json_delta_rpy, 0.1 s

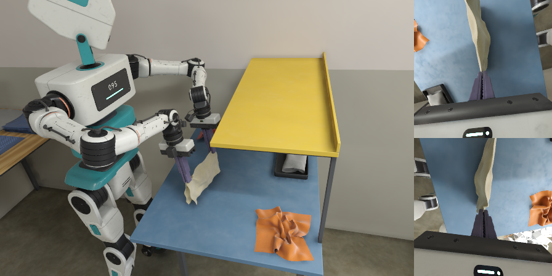R 429 -46 126, 17 -3 -98, 98 -11 17, 2. L 452 164 126, 16 -3 -99, -98 11 -16, 2. Base. Camera 887 -815 841, -36 77 -52, 92 37 -9

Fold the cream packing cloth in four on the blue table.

{"right": {"position": {"x": -2.3, "y": -3.0, "z": 5.0}, "rotation": {"roll": -0.1, "pitch": -1.7, "yaw": -2.8}, "grip": 0.00}, "left": {"position": {"x": 8.6, "y": -4.8, "z": 5.2}, "rotation": {"roll": -0.1, "pitch": -1.7, "yaw": -2.6}, "grip": 0.00}}
